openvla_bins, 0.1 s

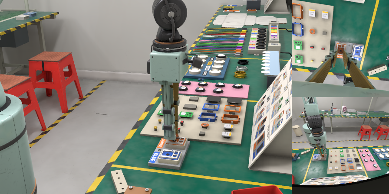R 73 93 1135, 4 93 37, -29 36 -89, 24. Camera 1371, -4 -93 -37

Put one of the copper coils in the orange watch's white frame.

128 128 128 128 128 128 33
